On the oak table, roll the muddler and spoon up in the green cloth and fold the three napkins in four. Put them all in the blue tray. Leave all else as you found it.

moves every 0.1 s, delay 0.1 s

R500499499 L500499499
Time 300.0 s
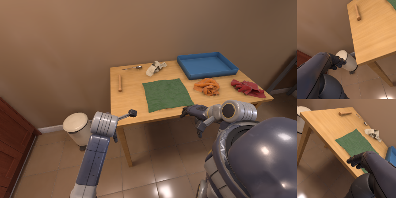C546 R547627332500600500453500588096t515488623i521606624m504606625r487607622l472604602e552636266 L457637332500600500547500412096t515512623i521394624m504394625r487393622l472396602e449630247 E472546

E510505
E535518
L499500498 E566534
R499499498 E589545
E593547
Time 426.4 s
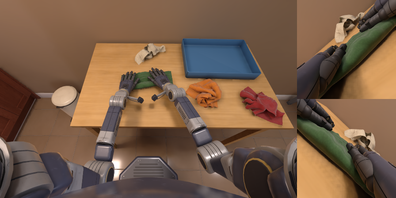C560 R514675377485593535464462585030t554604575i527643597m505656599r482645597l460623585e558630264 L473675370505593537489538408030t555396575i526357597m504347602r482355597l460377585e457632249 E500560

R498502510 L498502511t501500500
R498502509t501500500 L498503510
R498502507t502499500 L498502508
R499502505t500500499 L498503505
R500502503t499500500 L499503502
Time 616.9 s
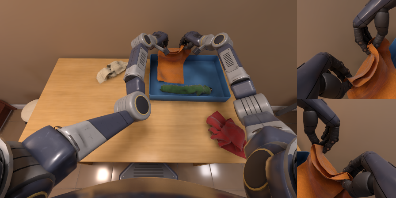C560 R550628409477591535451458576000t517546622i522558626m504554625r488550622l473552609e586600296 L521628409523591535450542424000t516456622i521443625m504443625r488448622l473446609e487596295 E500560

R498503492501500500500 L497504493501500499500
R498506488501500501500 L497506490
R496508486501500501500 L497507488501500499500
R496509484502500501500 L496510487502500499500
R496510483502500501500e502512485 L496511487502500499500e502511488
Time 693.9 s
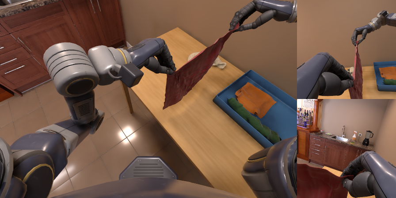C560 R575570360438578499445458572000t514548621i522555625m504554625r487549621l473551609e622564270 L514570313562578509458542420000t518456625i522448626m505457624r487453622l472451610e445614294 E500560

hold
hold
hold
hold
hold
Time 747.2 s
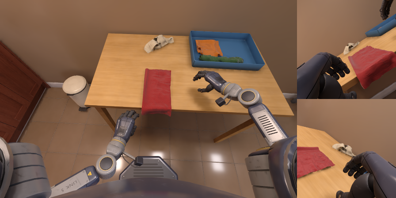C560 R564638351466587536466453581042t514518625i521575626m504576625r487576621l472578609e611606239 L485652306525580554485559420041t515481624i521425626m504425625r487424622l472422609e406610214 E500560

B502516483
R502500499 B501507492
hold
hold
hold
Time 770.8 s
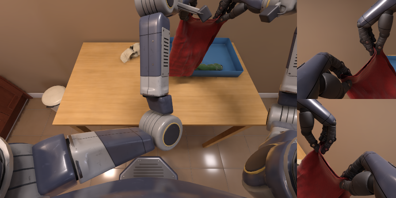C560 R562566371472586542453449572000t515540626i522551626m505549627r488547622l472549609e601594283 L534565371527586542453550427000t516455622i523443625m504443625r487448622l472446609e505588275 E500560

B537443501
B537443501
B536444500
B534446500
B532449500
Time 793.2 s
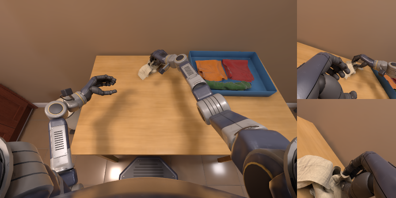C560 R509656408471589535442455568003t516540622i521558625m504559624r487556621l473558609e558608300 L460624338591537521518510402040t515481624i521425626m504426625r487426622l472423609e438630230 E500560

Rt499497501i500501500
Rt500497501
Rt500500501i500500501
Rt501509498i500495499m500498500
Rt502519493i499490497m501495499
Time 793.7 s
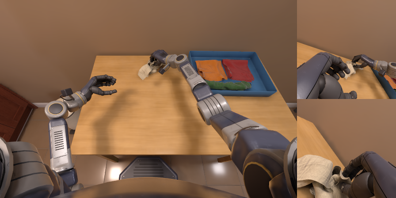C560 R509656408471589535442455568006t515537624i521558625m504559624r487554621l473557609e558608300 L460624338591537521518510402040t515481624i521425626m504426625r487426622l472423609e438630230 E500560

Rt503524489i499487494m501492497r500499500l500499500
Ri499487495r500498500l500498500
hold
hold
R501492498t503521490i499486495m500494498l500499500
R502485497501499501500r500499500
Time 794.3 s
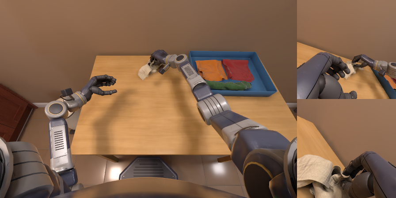C560 R509656408471589535442455568000t516542622i521557625m504556624r487553622l473555609e558608300 L460624338591537521518510402040t515481624i521425626m504426625r487426622l472423609e438630230 E500560

R503479495502499501500t503522490i499485494l500499500
R503474494502499501500m500494498r500498500e515503495
R503469493502499502500l500499500e516502496
R503466492502499503500e514502495
R503464491503498503500t503523489e513501495
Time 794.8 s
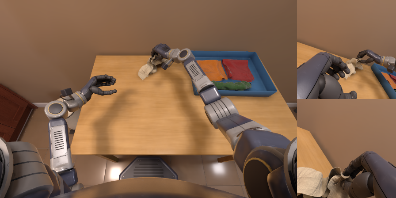C560 R510642405468587537442451565000t515542623i520557625m504555624r487552622l473554609e565610297 L460624338591537521518510402040t515481624i521425626m504426625r487426622l472423609e438630230 E500560

R503462490503498503500
R503462490503498503500
R503462490503498503500
R504463489503498503500
R504464488503498503500
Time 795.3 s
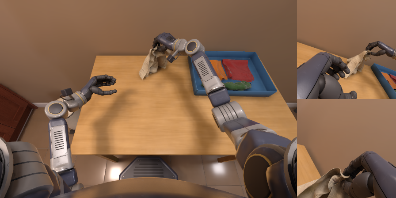C560 R511621401462583541443444560000t515542623i520557625m504555624r487552622l473553609e571610294 L460624338591537521518510402040t515481624i521425626m504426625r487426622l472423609e438630230 E500560

R504463487504498504500
R504462485504498504500
R503462482504498504500
R504461480504498504500e510499496
R504460479504497505500
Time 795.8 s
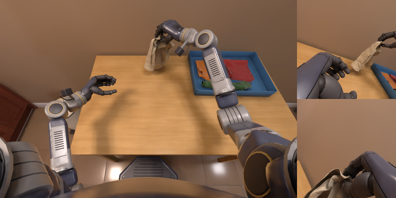C560 R513600393455577546445436554000t515542623i520557625m504555624r487552622l473553609e575611292 L460624338591537521518510402040t515481624i521425626m504426625r487426622l472423609e438630230 E500560

R504460478504497505500
R504461477504497505500
R504461476505497505500
R503462476505497505500
R503463476504497505500
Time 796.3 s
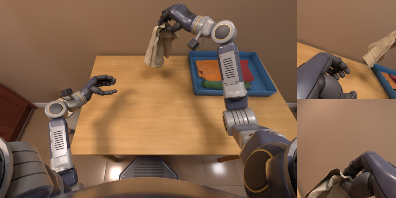C560 R515578381445568549449427545000t515542623i520557625m504555624r487552622l473553609e579611290 L460624338591537521518510402040t515481624i521425626m504426625r487426622l472423609e438630230 E500560

R502465476503497504500e508495501
R501466476503497504500e508494502
R501467476503498504500e506495502
R501467475503498504500e506495503
R501466473503497504500
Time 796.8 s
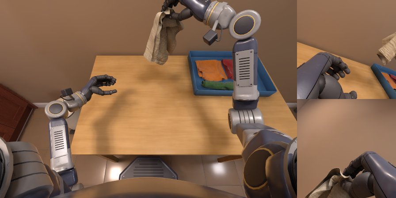C560 R516559368438560551453420538000t515542623i520557625m504555624r487552622l473553609e583609290 L460624339591537521518510402040t515481624i521425626m504426625r487426622l472423609e438630230 E500560

R501466471503497504500
R501466470503498504500
R500467470503498504500
R500469471503497504500
R500472473503497504500
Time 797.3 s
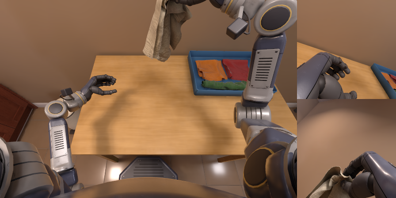C560 R516540352432552551458415531000t515542623i520557625m504555624r487551622l473553609e586604293 L460623339591537521518510402040t515481624i521425626m504426625r487426622l472423609e438630230 E500560

R500476476502498503500
R501480480501499502500
R501486486501499502500
R500491490
R500495495e504496500
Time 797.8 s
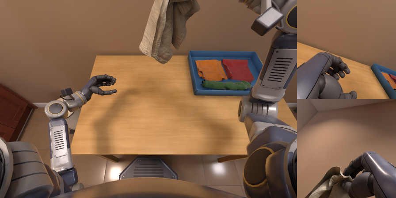C560 R516529342428547550461412527000t515542623i520557625m504555625r487551622l473553609e588600295 L460623339591537521518510402040t515481624i521425626m504426625r487426622l472423609e438630230 E500560

R500498498
hold
hold
hold
hold
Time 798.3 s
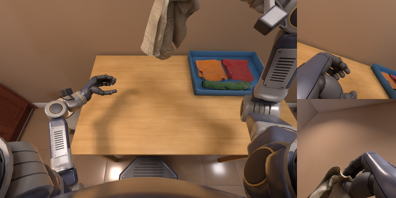C560 R516528341428547550461412527000t515542623i520557625m504555625r487551622l473553609e589599295 L460624339591537521518510402040t515481624i521425626m504426625r487426622l472423609e438630230 E500560

R499500499
hold
hold
hold
hold
hold
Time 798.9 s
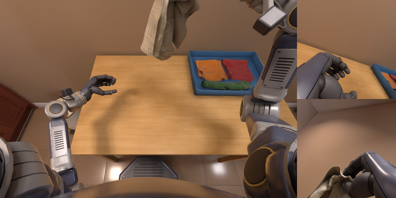C560 R516528341428547550461412527000t515542623i520557625m504555625r487551622l473553609e589599295 L460624339591537521518510402040t515481624i521425626m504426625r487426622l472423609e438630230 E500560

hold
hold
hold
hold
hold
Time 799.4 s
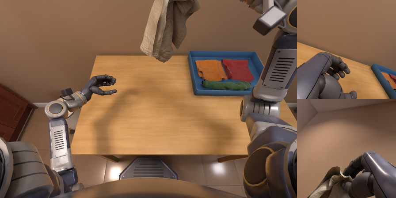C560 R516528341428547550461412527000t515542623i520557625m504555625r487551622l473553609e589599295 L460624339591537521518510402040t515481624i521425626m504426625r487426622l472423609e438630230 E500560

hold
hold
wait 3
R500504498 L501496499500499499500
R500508498 L502492499500499498500
R500512498500500499500 L503489498500498497500
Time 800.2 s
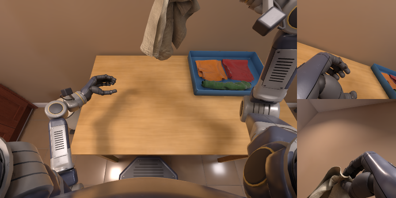C560 R516529341428547550461412527000t515542623i520557625m504555625r487551622l473553609e589600295 L460623339591536521519510402040t515481624i521425626m504426625r487426622l472423609e438630230 E500560

R499515499499499498500 L503487498500497496500
R499518499 L504485498499496495500
R500520499499500499500 L505483498500496494500
R500521498499500498500 L505483498500496494500
R500522498499500498500 L506483498500496494500
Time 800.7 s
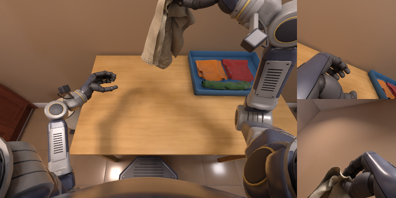C560 R516539341428549549459413528000t515542623i520557625m504555625r487551622l473553609e587607290 L462615339592529526525508404040t515481624i521425626m504426625r487426622l472423609e436629227 E500560

R500521499 L506483499500496495500
R500519499499500499500 L505484499500496495500
R500517499499500498500 L504486498500497495500
R500514499 L503489498500498496500
R500510499 L503491499500498497500
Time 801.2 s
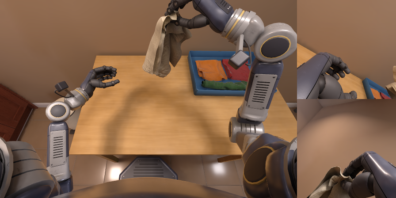C560 R516550341430552548457415530000t515542623i520557625m504555625r487551622l473553609e583615282 L465606339592520533533504406040t515481624i521425626m504426625r487426622l472423609e434628225 E500560

R500506498500500499500 L502494499
hold
R500500499
hold
hold
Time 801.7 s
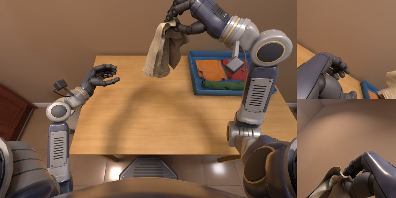C560 R516553341430553548456415530000t515542623i520557625m504555625r487551622l473553609e582617280 L466604339592517535534503406040t515481624i521425626m504426625r487426622l472423609e434628225 E500560

hold
hold
L501500499
hold
hold
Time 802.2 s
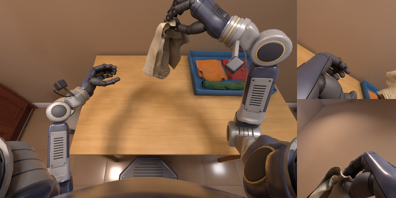C560 R516553341430553548456415530000t515542623i520557625m504555625r487551622l473553609e582617280 L466604339592517535534503406040t515481624i521425626m504426625r487426622l472423609e434628225 E500560

hold
L500500498
hold
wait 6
R502499500500503500500 L501499499500499499500i500501500
R504499502499506500500 L501499499500498499500t500499500l500501500
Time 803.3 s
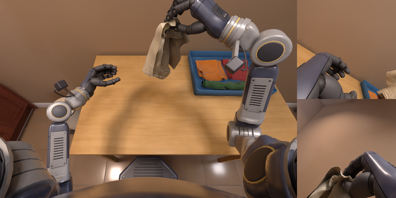C560 R516553341430553548456415530000t515542623i520557625m504555625r487551622l473553609e582617280 L466604339592517534534503406040t515481624i521425626m504426625r487426622l472423609e434628224 E500560

R505498504499508499500 L501498499500498500500
R506497505499510498500 L502498499500498500500i500501500r500501500
R507497506499512498500e505496502 L504498499500497499500m500501500
R508497506499513499500e504496503 L504498499500496499500i500501500m501500500
R508497507499514499500 L505497499500496500500m500501500
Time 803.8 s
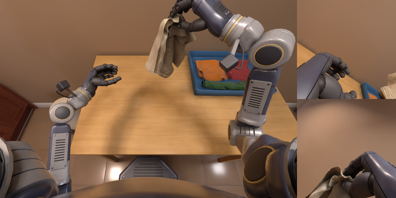C560 R519553345441556558460417539000t515542623i520557625m504555625r487551622l473553609e584615281 L467603339591516538539503408039t515480624i521427626m504426625r487426622l472424609e433627223 E500560

R508497508499515498500 L505497499500496500500i500501500l500501500
R508497508498516498500 L505497499500495499500t500495500i500503500m500501500
R508497508498516499500 L506497499500495499500t500499500i500501500m500501500r500501500
R509496509498516499500 L507497499500495499500t500496500i500502500m500501500
R508496508498515499500 L507496499501495499500t499501500i500499500l500501500
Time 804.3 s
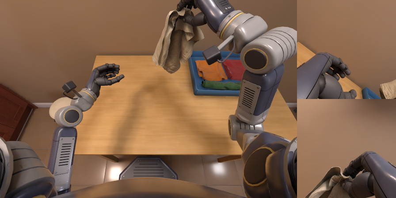C560 R525551350461559570471419552000t515542623i520557625m504555625r487551622l473553609e583612286 L470602339587515546546502411034t516477624i521429626m504427625r487427622l472425609e432626220 E500560

R507497507499514499500 L508496499501495499500
R507497507499514499500 L509497500500495499500i500499500m500501500r500501500
R506497508499514499500 L511496501500495499500
R505498508499513499500 L514496502500494499500i500501500m501500500l501501500
R505498507498514500500 L518495504500492499500t500499500m500501500
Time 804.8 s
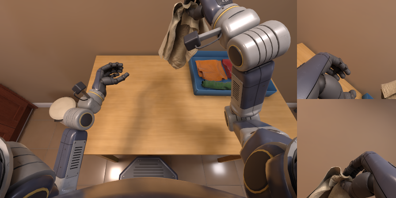C560 R530550356482562577486421560000t515542623i520557625m504555625r487551622l473553609e579608294 L475600340583513555555501416035t515478624i521428626m504428625r487428622l472425609e435627220 E500560

R506497508498515500500 L522494506500491499500m500500501
R505497508499514500500e494487514 L525494507500492499500m500501500
R505498508499513500500 L526494508501492499500t500499500r500501500l500501500
R505498507499513499500 L528494508501491499500
R504497507498514500500 L529493509501490499500i500501500m500501500
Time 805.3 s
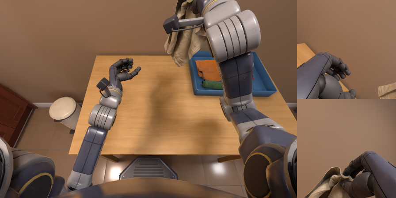C560 R533549361502564577502423564000t515542623i520557625m504555625r487551622l473553609e575601301 L487597345573511567567500426033t515477624i521429626m504429625r487428622l473426609e442630227 E500560

R503497507499513500500 L528492509501490499500
R504498507499512500500 L527493509501491499500t500499500r500501500l500501500
R504498505499510500500 L524494507501493499500
R503498504499509500500 L521495506501494500500t500499500
R501498502500506500500i500484494 L515496504500495500500
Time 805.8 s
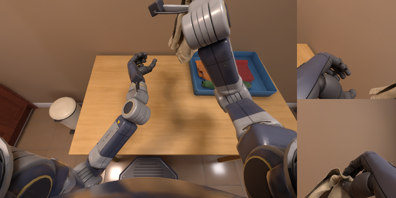C560 R537548365520566572518425564000t516542623i520557625m504555625r487551622l473553609e570595307 L501593350561509579579500439031t515477624i521430626m504430625r487430622l473428609e446632248 E500560

R500499501500504500500 L509497502500497499500
R500499500m501493497l500499500 L505498500
Rr500499500
hold
hold
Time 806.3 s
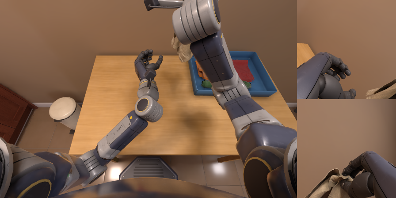C560 R537548366525567570522426563000t516542623i522556625m505555625r487551622l473553609e568594309 L506592352557508582582499443031t515476624i521430626m504430625r487430622l473428609e448631256 E500560

hold
hold
hold
hold
hold
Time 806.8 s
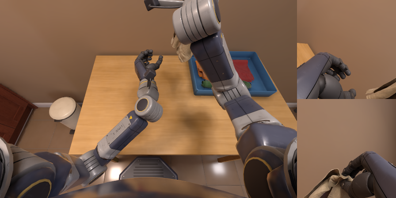C560 R537548366525567570522425563000t517542623i522556625m505555625r487551622l473552609e568594309 L506592352557508582582499443031t515476624i521430626m504430625r487430622l473428609e448632256 E500560

hold
hold
hold
hold
hold
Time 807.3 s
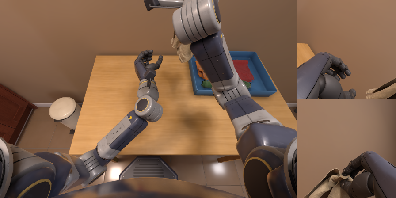C560 R537548366525567570522425563000t517542623i522556625m505555625r487551622l473552609e568594309 L506592352557508582582499443031t515476624i521430626m504430625r487430622l473428609e448632256 E500560

hold
hold
L502499503500499500500
L505499507i500501500
L507498511500499500500t500499500m500501500
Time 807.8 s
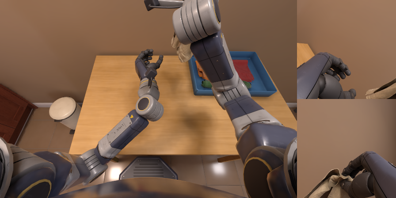C560 R537548366525567570522425563000t517542623i522556625m505555625r487551622l473552609e568594309 L507592353556508582583499444031t515476624i521430626m504430625r487430622l473428609e449631257 E500560

L509498514500498500500
L510498516500498500500
L510498516i500501500r500501500l500501500
L509498515500498500500
L508498513
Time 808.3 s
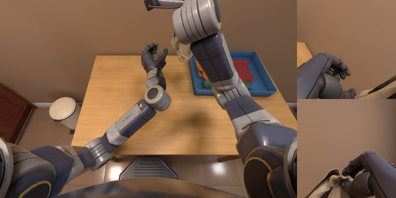C560 R537548366525567570522426563000t517542623i522556625m505555625r487551622l473552609e568594308 L512592362554508584584500446029t515475624i521432626m504431625r487430622l473428609e453629266 E500560

L506498509500499500500
L504498505
L502499502
hold
hold
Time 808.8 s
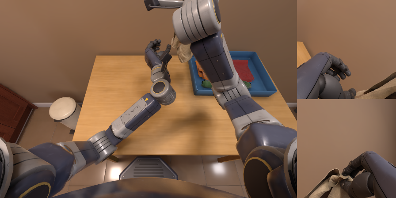C560 R537548366525567570522425563000t517542623i522556625m505555625r487551622l473552609e568594309 L515591366552508585585499447029t515475624i521432626m504431625r487431622l473429609e456627272 E500560

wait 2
L501500502500499500500
L504500505
L506500507500498500500
L507500508500498500500
L507500507500498500500
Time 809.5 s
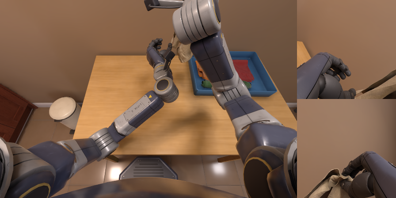C560 R537548366525567570522425563000t517542623i522556625m505555625r487551622l473552609e568594308 L517591369550509586586499449029t515475624i521432626m504431625r487431622l473429609e458626274 E500560

L506499505
L506499503
R499499498 L506500501
L506500500
L505499499
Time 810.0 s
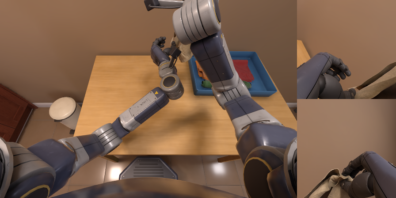C560 R537548366525567570522425563000t517542623i522556625m505555625r487551622l473552609e568594308 L521592372549509587587499451029t515475624i521432626m504431625r487431622l473429609e461623278 E500560

L505499499
L506499499
L506499499
L504499499
hold
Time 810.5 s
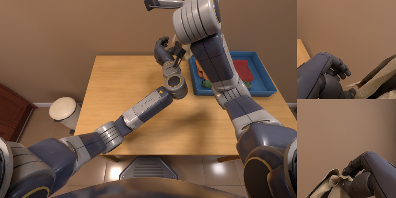C560 R537548366525567570522425563000t517542623i522556625m505555625r487551622l473552609e568594308 L524592372549509587587499451029t515475624i521432626m504431625r487431622l473429609e463622279 E500560

hold
hold
hold
hold
hold
hold
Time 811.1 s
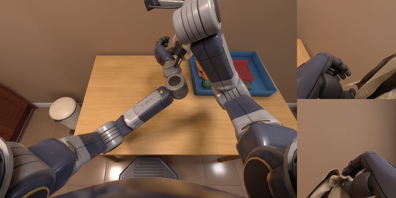C560 R537548366525567570522425563000t517542623i522556625m505555625r487551622l473552609e568594308 L524591372549509587587499451029t515475624i521432626m504431625r487431622l473429609e464622279 E500560

L499500501t500499500m500501500l500501500
L500500503500499500500
L502500505
L503501507500498500500i500501500r500503500l500502500
L502501507r500501500l500501500
L502500507500499500500t500499500r500502500l500502500
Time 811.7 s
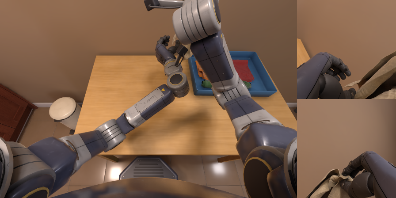C560 R537548366525567570522425563000t517542623i522556625m505555625r487551622l473552609e568594308 L525592375548509588588500452028t515475624i521432626m504432625r487431622l473430609e465620281 E500560

L502500505500499500500m500501500r500499500l500499500
L501500502
L500500500l500499500
hold
hold
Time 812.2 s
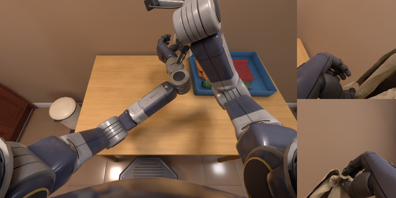C560 R537548366525567570522425563000t517542623i522556625m505555625r487551622l473552609e568594308 L526592378546509588589499454026t515474624i521433625m504433625r487432622l473430609e467619283 E500560

hold
L499499499
L499496500
L499493501500499500500
L499491501
L500490501500499500500
L499492501
